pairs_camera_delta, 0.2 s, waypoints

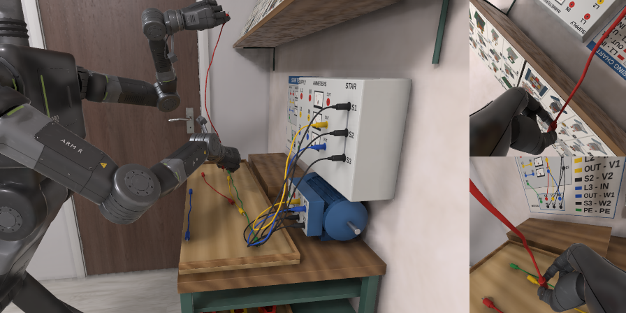R -40 30 1037, -24 47 85, 93 -14 34, 1, tips 15 34 124, 16 57 126, 7 44 64, -10 41 57, -22 41 52. L -33 -440 923, 67 -40 63, -73 -18 66, 1, tips 13 -34 125, 16 -57 126, 7 -44 65, -10 -42 59, -21 -40 53. Base. Camera 418, -1 -96 -28

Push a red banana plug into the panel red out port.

R: position x=-1 y=-5 z=-14 rotation rx=-2.7 ry=+1.0 rz=-4.3 grip=-1 thumb thumb_x=+1 thumb_y=+11 thumb_z=-3 index index_x=+2 index_y=-11 index_z=-4 middle middle_x=+0 middle_y=+1 middle_z=-2 ring ring_x=+0 ring_y=+1 ring_z=-1 little little_x=+0 little_y=+1 little_z=-1 | L: position x=-5 y=+17 z=-2 rotation rx=-1.6 ry=+0.7 rz=+3.2 grip=-1 thumb thumb_x=+1 thumb_y=-7 thumb_z=-2 index index_x=+1 index_y=+8 index_z=-2 middle middle_x=+0 middle_y=+0 middle_z=+0 ring ring_x=+0 ring_y=+0 ring_z=+0 little little_x=+0 little_y=+0 little_z=+0
